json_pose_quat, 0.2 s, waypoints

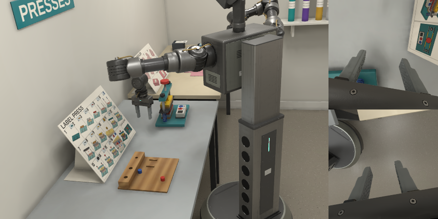R 460 -315 1002, 0 0 -100, 78 -63 0, 42. L 303 465 907, 0 0 -100, 84 55 0, 62. Base. Camera -1297 1191 1759, 80 -43 -43, -51 -86 -9
{"right": {"position": [0.460, -0.315, 1.002], "rotation": [0.001, -0.903, -0.429, -0.002], "gripper": 0.042}, "left": {"position": [0.303, 0.465, 0.907], "rotation": [0.001, -0.475, -0.880, -0.001], "gripper": 0.062}, "base": [0.000, 0.000, 0.000]}

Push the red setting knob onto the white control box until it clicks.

{"right": {"position": [0.460, -0.315, 1.001]}, "left": {"position": [0.301, 0.470, 0.902], "rotation": [0.001, -0.479, -0.878, 0.000]}}
